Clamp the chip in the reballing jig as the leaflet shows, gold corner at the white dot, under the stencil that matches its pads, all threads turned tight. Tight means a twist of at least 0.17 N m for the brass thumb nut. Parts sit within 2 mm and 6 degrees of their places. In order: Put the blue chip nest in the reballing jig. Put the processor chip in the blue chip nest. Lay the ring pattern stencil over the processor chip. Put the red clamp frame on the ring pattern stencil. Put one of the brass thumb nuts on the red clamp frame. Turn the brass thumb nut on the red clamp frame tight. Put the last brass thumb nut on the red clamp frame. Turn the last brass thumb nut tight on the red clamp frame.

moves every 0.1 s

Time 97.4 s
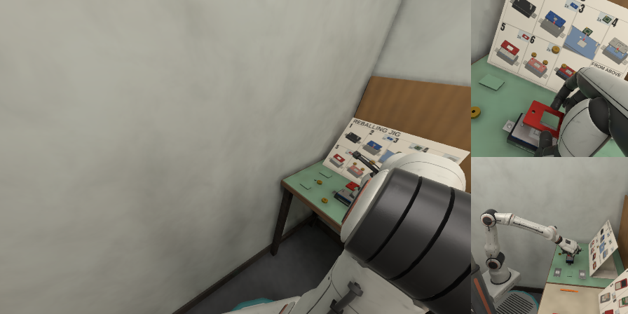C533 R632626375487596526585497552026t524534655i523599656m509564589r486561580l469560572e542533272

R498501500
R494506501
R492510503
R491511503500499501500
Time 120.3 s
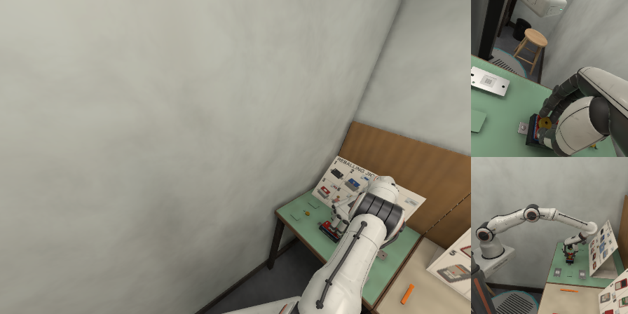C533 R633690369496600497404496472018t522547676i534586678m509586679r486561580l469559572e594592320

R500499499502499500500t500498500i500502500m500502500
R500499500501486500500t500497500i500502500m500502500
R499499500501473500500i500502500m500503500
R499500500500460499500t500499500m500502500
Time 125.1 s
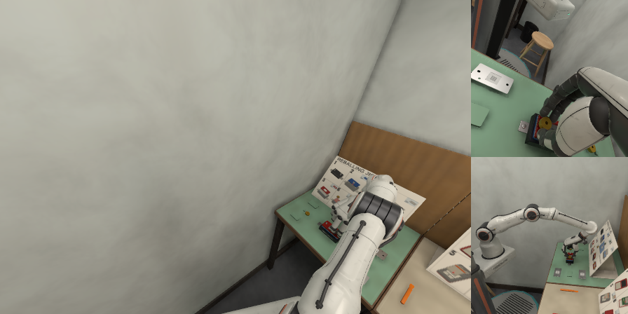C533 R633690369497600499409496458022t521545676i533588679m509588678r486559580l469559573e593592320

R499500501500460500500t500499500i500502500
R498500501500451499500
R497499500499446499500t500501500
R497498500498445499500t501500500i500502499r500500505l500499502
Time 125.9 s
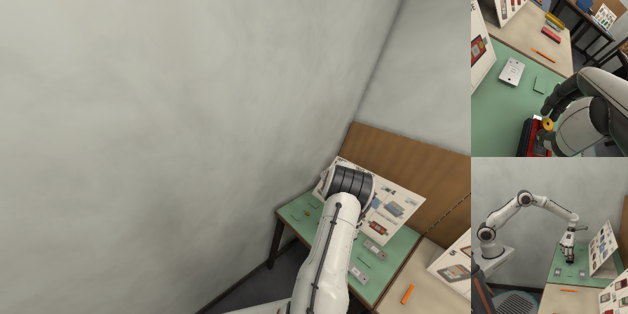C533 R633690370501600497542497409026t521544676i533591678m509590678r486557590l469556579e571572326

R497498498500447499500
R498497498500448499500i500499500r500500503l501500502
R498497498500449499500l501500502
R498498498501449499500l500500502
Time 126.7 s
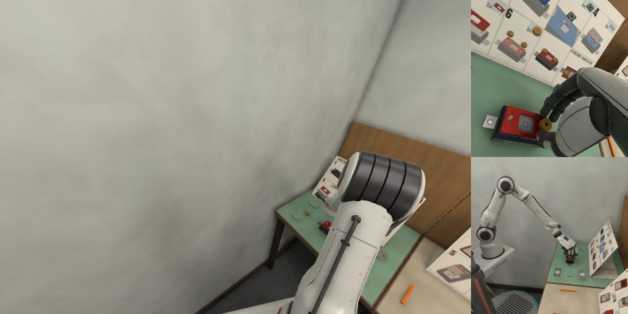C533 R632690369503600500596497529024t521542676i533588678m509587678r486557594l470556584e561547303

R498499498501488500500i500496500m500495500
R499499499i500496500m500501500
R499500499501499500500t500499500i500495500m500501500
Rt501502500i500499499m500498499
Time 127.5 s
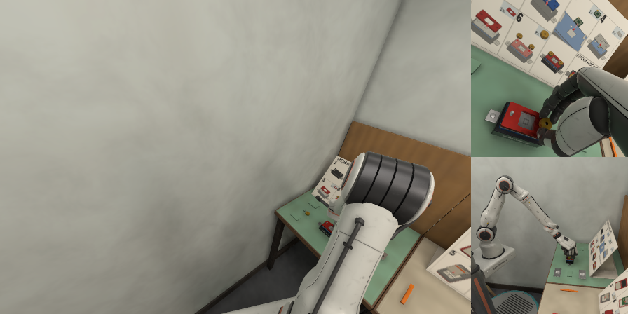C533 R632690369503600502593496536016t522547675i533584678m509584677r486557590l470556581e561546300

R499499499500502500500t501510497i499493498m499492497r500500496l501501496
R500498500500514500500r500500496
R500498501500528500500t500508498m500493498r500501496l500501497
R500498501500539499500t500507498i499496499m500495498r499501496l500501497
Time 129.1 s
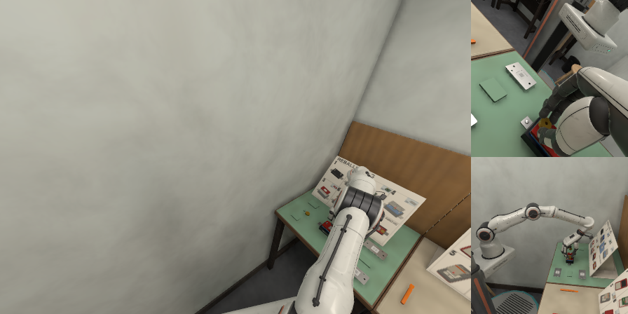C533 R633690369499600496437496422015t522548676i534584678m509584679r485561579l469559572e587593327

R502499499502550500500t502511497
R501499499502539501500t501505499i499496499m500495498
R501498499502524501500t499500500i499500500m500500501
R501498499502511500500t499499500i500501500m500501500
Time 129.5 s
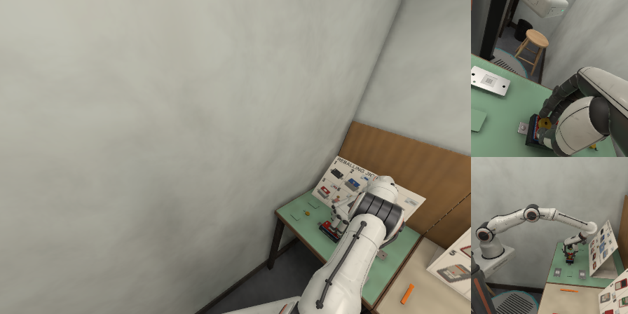C533 R633690369496600497404496471017t522547676i534585678m509585679r485561579l469559572e594592320

Rt499499500i500502500m500502500
R500499500501492500500t500498500i500502500m500502499
R500499500501478500500t500497500i500503500m500503500
R499500500500464499500t500498499m500502499
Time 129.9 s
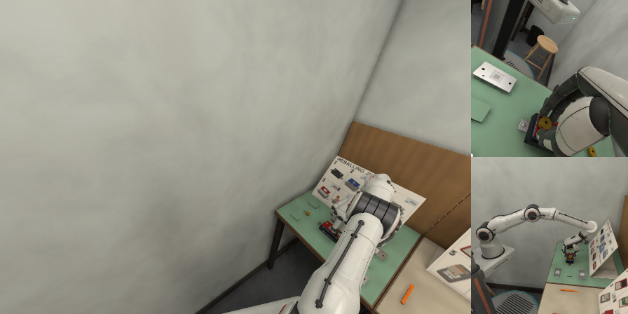C533 R633690369497600499413496451023t521544676i534589679m509589679r485561579l469559572e593593321

R499499501500453499500t500500499
R498499501499447499500t500501500r501500500l499500500
R498499500499445499500
R498498499498446499500
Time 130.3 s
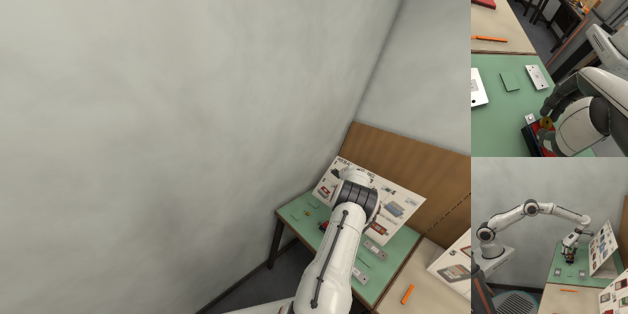C533 R633690369499600498474498404023t521545676i534589678m509589678r486561579l468559572e583588328

R498498499498446499500
R497498499499446499500r499500500l501500500
R497497499499446499500
R498497499500447499500t500499500i500501499m500502500r499498503l502498503
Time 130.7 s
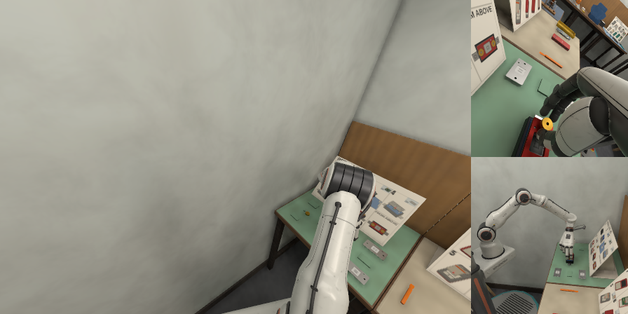C533 R633690370501600497545497411023t521545676i534589678m509589678r486561579l468559572e569569325

R498497498500448499500m500501500r500495505l501499504
R498498498500449498500t500498501i500501500r500498508l501497508
R498498498500449499500r500499505l500499505
R498498497501451499500r500500503l500500504
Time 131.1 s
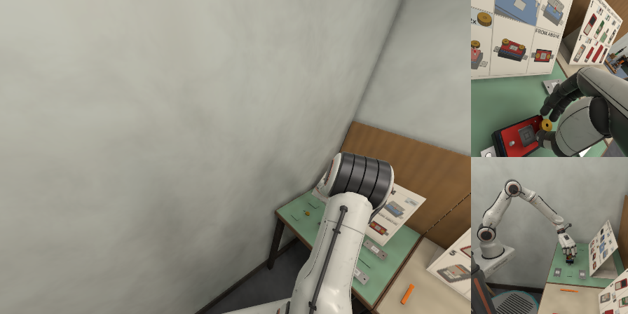C533 R633690370503600498595497468026t521543677i534590678m509591678r486558587l469556579e561554313

R498498497501452499500r500500503l501500502
R497499498501457500500t500501500i500497500m500497500r500500506l501499505
R496500498501470501500i500494500m500495500
R497500497501484500500m500495500
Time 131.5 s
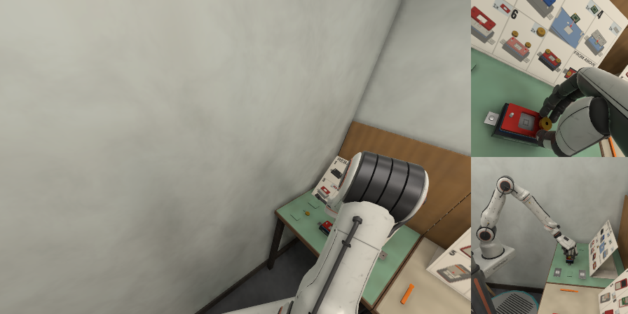C533 R632690369503600500595497532023t522543677i534586678m509587678r486557593l469556584e561547302

R499498499501493500500i500494500m500495500
R499499499t500503499i499499499m500499499
Rt500508498i499497498m500497498r500500498l501500498
Rt501513497i499495498m500495497r500500496l501501496
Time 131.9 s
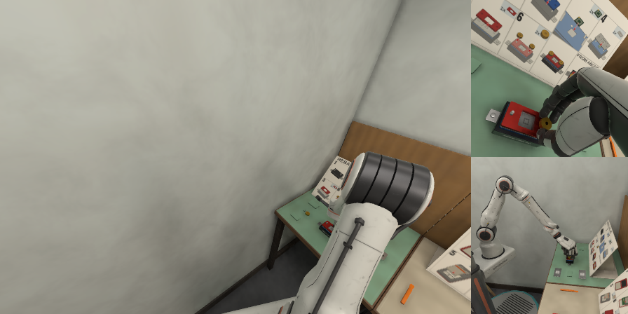C533 R632690369503600501593497536018t522546676i534585678m509586678r486557593l469556584e561546301

Rt501513496i499493498m500494497r500500496
R499498500500502499500m499493497r500500496l501501496
R500498500500514499500t501512497i498492498r500500496l501501497
R501498501501528500500t501511497r500501496l501501497
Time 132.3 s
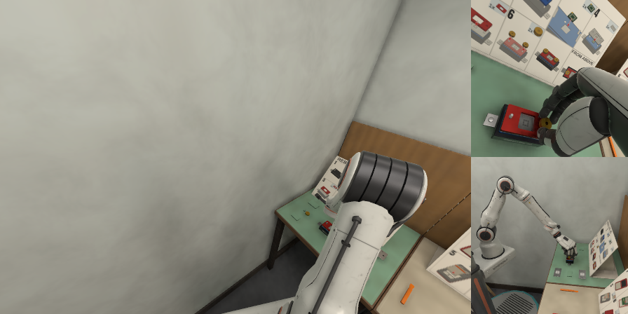C533 R632690369503600501598496522015t521548676i534584678m508585677r486557587l470557579e561547302

R501498501500539500500t501512497r500501496l500501497
R501498501499548500500i499494498r500501496l500501497
R500498501499551500500
R500498501499552500500t502514496i499495498m500496499r500501496l500501497
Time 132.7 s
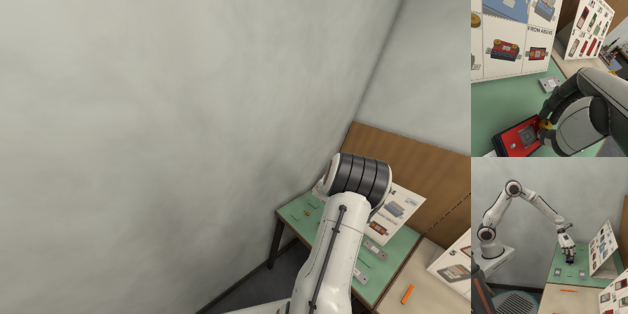C533 R633690369503600500592497460015t521547676i533583678m508584677r486558583l470558575e561554314

R500498501499552500500
R501499501499554500500
R501499501499554501500m500494497r499502499l500500499
R502499500500553501500
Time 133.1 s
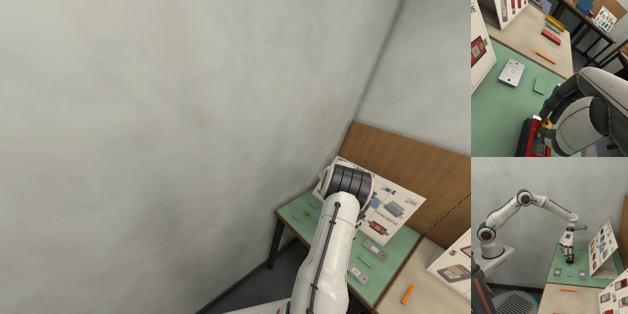C533 R633690369502600496524496403015t521548676i533584678m508585678r486560580l469559573e570572326

R502499500500553501500
R501498500500554501500
R501499499501555501500
R501499499502554500500
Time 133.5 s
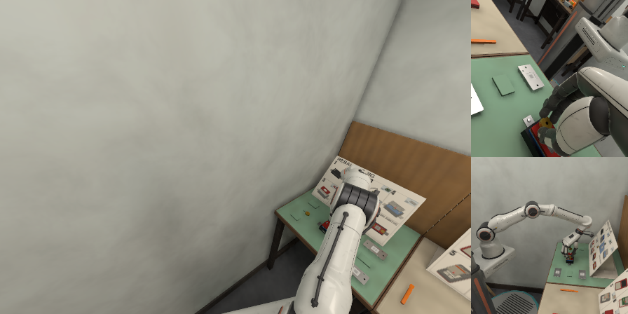C533 R633690369499600496445496417015t521549676i534585678m508585678r486561580l469559573e584591328

R501498499502551500500
R501498498501549501500t502511497i499492498r500501499
R501498499502539501500t501505499i499496499m500497499
R500498499502524501500t499500500i500501500m500501500r500499500
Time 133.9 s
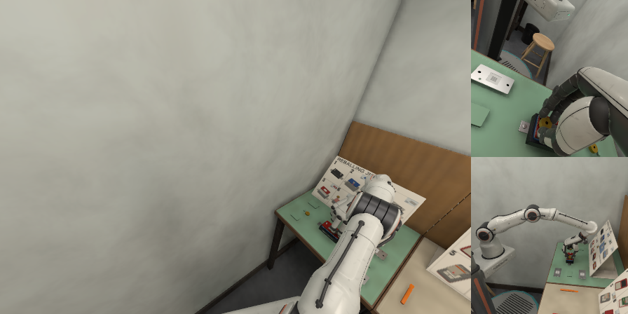C533 R633690369497600497406496467016t522548676i534585678m509586678r486561579l469559573e593593321

R500498499502511500500t500499500m500501500r500499500
R500498500t500499500i500502500m500502500
R499498500501492500500t500498500i500502500m500502500
R499499500501478500500t500498500i500502500m500502500
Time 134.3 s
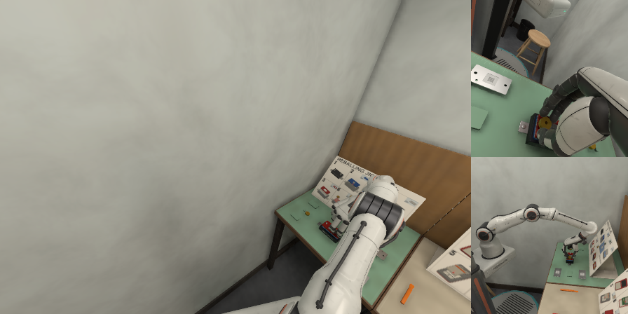C533 R633690369497600498407496463021t521546676i534588678m509588678r486560580l469559573e594592320

R499499500501464500500
R499499501500453500500
R498499501499447499500r500500501l500500501
R497499500498446499500
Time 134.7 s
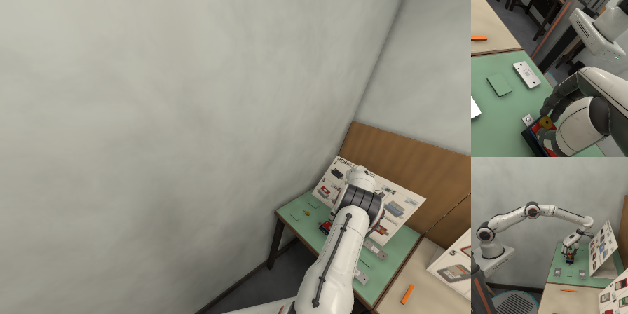C533 R633690369498600499445498416023t521545676i534589678m509589678r486560580l469559573e586591327

R498498500498446499500
R498499499499446499500
R498498499499446499500i500501500r500499502l501499501
R497497499499446499500
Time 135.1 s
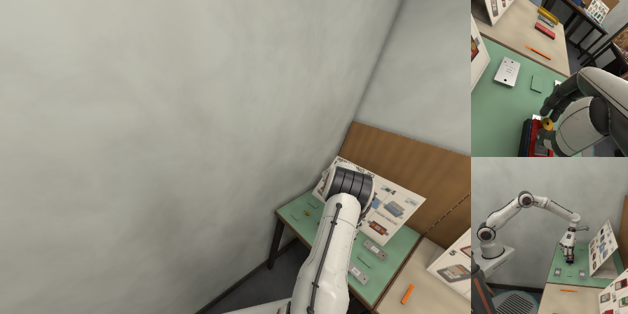C533 R633690370500600497534497406023t521545676i534589678m509590678r486559582l469559574e572574327

R497498499499447499500t500499500r500499503l500500504
R498498498500448499500t500498501m500501500r500499503l501498507
R498498498500449499500r500498508l501498506
R498497497501448499500r500499507l501499503
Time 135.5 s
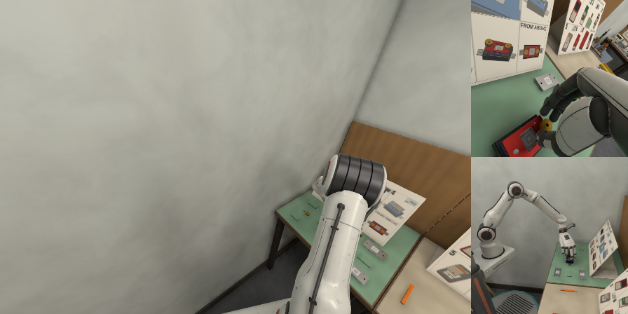C533 R633690370503600498591497460026t521543677i534590678m509590678r486557588l469556581e562557316

R497498497501450499500r500500506l500500502
R497499498501453499500r500500503l500500502
R498499498501457500500t500504500i500496500m500497500r500500503l501499504
R497499497501470500500t500507500i500494500m500495500
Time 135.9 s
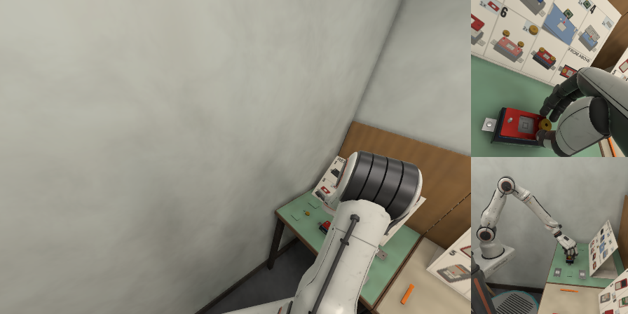C533 R633690370504600500598497521025t521543677i534589678m509590678r486557593l469556583e561547303

R497499497501483500500t500502500i500493500m500495500
R499499499501493500500i500494500m500495500
Rt500504499i499497499m500499499
Rt501511497i498495498m500497498r500500497l500500498
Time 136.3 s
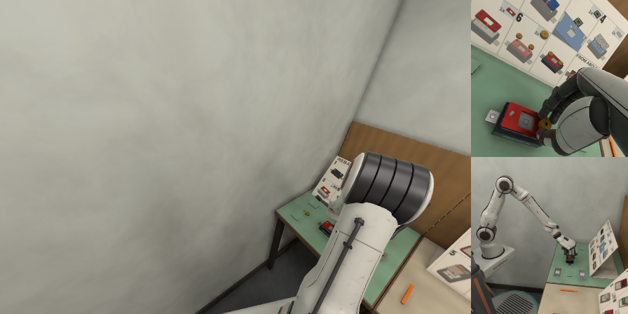C533 R632690369503600501593496535017t521546677i534584679m509585678r486557594l470556585e561546301

R498500499500500500500t501516495i498493497m500495497r500500496l501500496
Rt501517495i498491497m500493497r500500496
R500499499500502500500t501515496r500500496l501501496
R501498500500514500500r500500496l501501496
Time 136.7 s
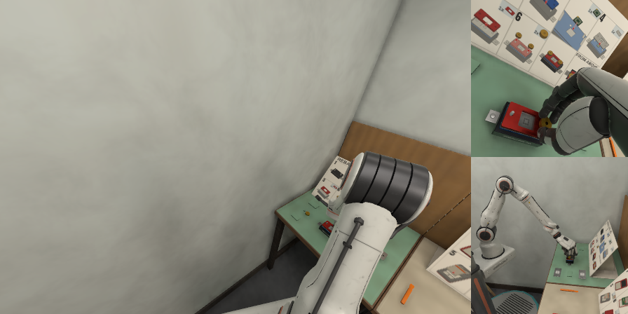C533 R632690369503600501594497534015t521549676i534584678m509585677r486557589l470556581e561546301

R501498501500527500500r500500496
R501498501500539499500r499501496l500501497
R501498501500548499500t502516495i499493497r499501496l500501497
R501499501499551500500
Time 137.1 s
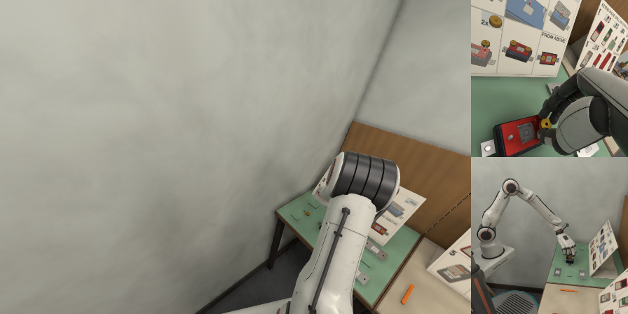C533 R633690369504600500595496469015t520547677i534583678m509584677r486558584l470558576e560551310

R501499501499551500500i499494498m500495498r500501496l500501497
R501498501499552500500
R501498501499553501500
R502499500499554501500r500502499l500501499
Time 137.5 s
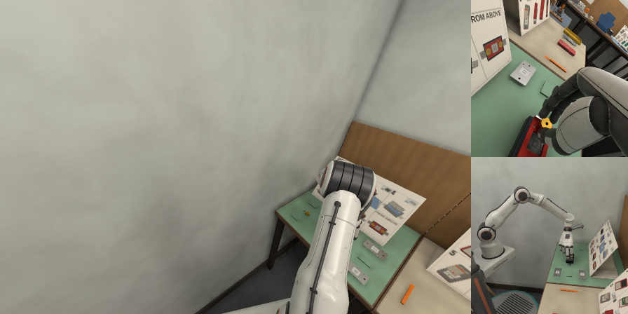C533 R633690369502600497544497410015t520548676i534583678m509586678r486558581l469559573e567567324

R502499500500554500500
R502499500500554500500
R502498499500553501500t504515496m499492497r499502499
R501498499501553501500
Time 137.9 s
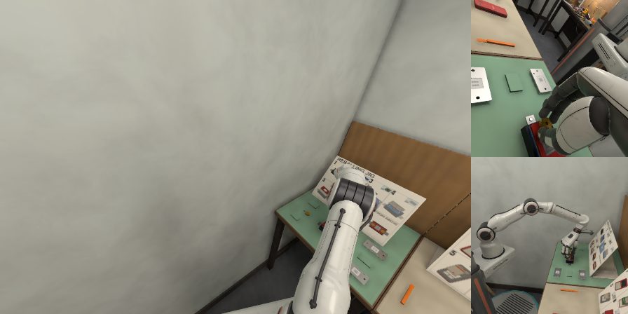C533 R633690369500600495464496407015t521549676i534584678m509586678r486561580l469560573e580587329

R501499499501554500500
R501498498501552500500t502514496i498491497
R501498498502551501500t501513496m500493497
R500498498502539501500t500506499i499496499m500497499
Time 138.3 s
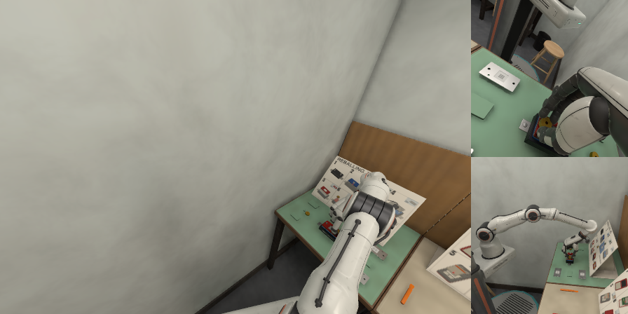C533 R633690369497600496409496458015t522549676i534584678m508585678r485561579l469560573e592594323

R500498499502524500500t500501500i500501500m500501500
R499498500502511500500t500499500m500501500
Rt500499500i500502500m500502500
R500499499501492500500t500498500i500502500m500502500
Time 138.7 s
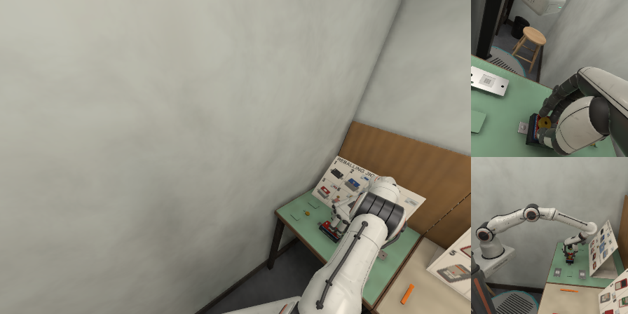C533 R633690369497600498404496471019t522547677i535587679m508587678r485561579l469560573e594592319

R500499499501478500500t500497500i500503500m500504500
R499499501501464500500i500504500m500504500
R498499501500452500500t500497500m500501500r500499502l500499502
R498499501499447499500r500500505l500500504
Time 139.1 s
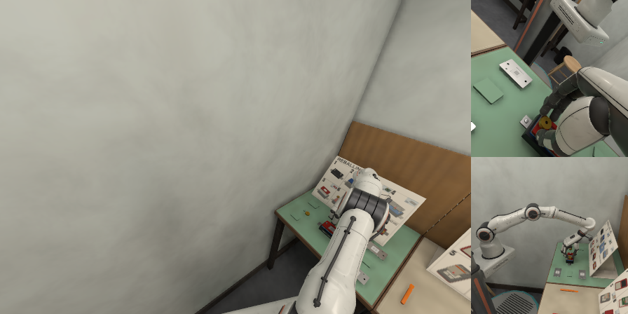C533 R633690369497600499429497429026t521544677i535591679m508591678r486561580l469559573e589593325

R498499500498445499500i499500499r500497508l500498505
R498498499498445499500i499499499r500499504l502497508
R498498499499446499500r500496506l502497505
R498498499499446499500r500497505l501498504
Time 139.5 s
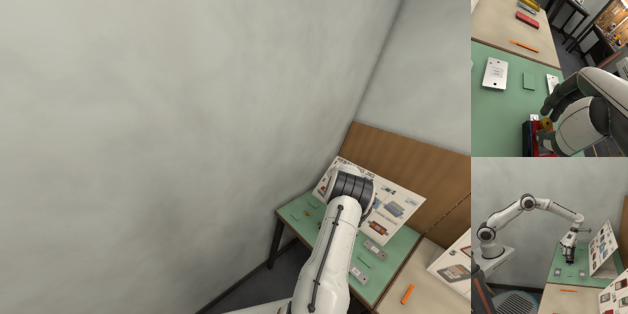C533 R633690369500600498515498401026t521543677i534590678m508590678r486557589l470556581e576579328

R497498499499447499500l500500503
R497497499500447498500r500500503
R498497498500448498500r500501502l501500502
R498497498500448499500m501500500r500501502
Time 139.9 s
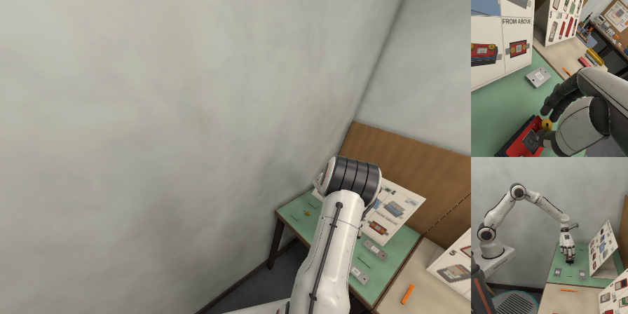C533 R633690370502600498582497443026t521543677i534590678m508590678r486556593l470556584e564561320

R498498498500449499500
R498498498500450499500
R498499498501453499500
R498499498501458500500t500504500i500498500m500497500
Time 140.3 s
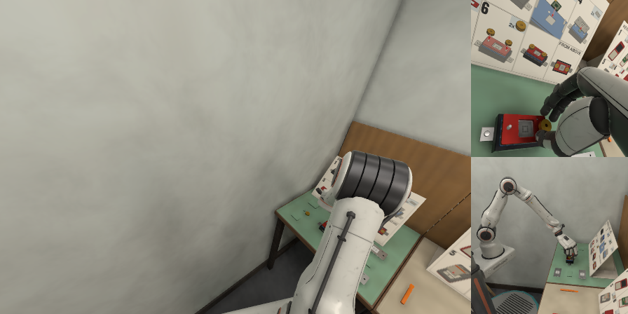C533 R633690370504600500599496513026t522543677i534590678m509590678r486557594l470555585e560549306

R496499497501469501500t500502499i500492500m500495500
R497499497501483500500i500496500m500495500
R499499499501493500500i500495500m500495500
Rt500503499i500499499m499499499
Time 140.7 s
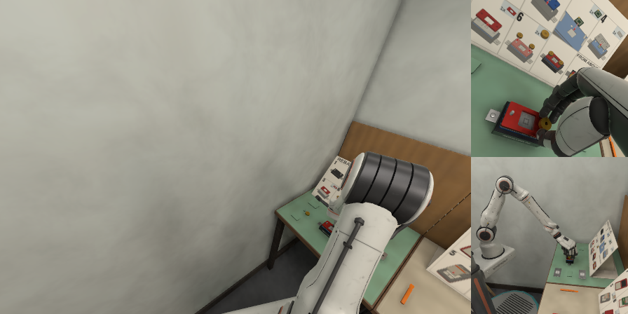C533 R632690369503600501593497536020t522545676i534586678m509586679r486557594l470555585e561546301

Rt500507499i499497499m499497498r500501498l500500498
Rt501512497i499495498m499495497r500500496l501500496
R499499499500502500500t500510498i499496499m500495498r500500496
R500498500500514499500t500508498r500500496l501501496
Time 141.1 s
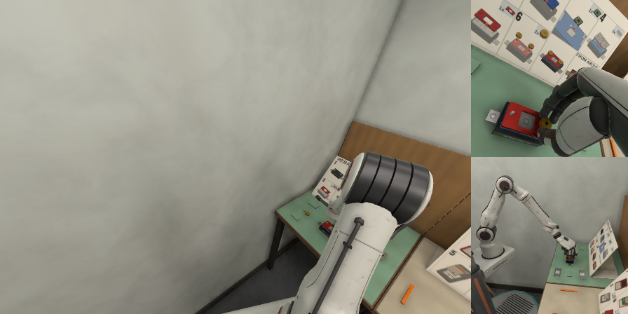C533 R632690369503600501595497532016t522548676i534585678m509585678r486557590l470556581e561546301

R501498501500528499500r500500496l501501496
R501499501500540499500t501509498i499496499r500501496
R501499501500548500500t502512497i499495499m500495498r500501496l500501497
R501499501499550500500t502514496i499496498r500501496l500501497
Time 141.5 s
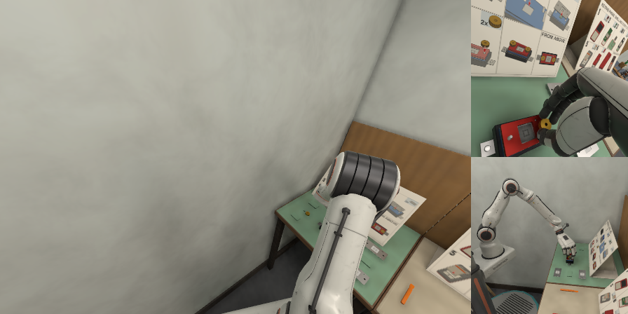C533 R633690369504600501598496479016t521547676i533583678m509584677r486557585l470557577e561551310

R501499501499551500500r500501496l500501497
R500499501499552500500r499501496l500501497
R501499501499553501500t503514496
R502500501499554501500i499495499m500494497r499502498l500501498
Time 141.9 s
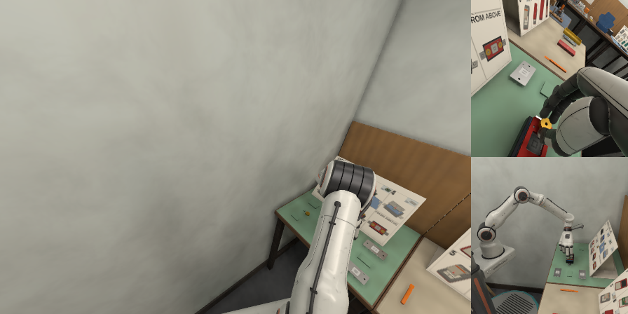C533 R633690369502600497544496410015t521548676i533584677m509585678r486558581l469559573e567566324

R502500500500553501500
R502499500500553501500
R502499499500554501500i499493498m499492497r500502499
R502500499501554500500
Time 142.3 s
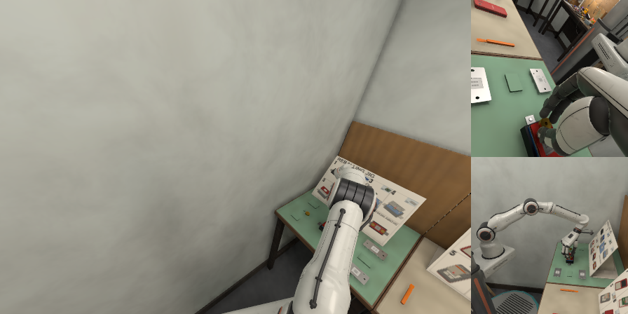C533 R633690369500600496463496407015t521549676i533585678m509586678r486561579l469559572e580587329

R501500499501554500500
R501499499501552501500
R501499498502550501500t502512497i499493498m500493498
R501499498502539500500t501506499i499497499m500497499
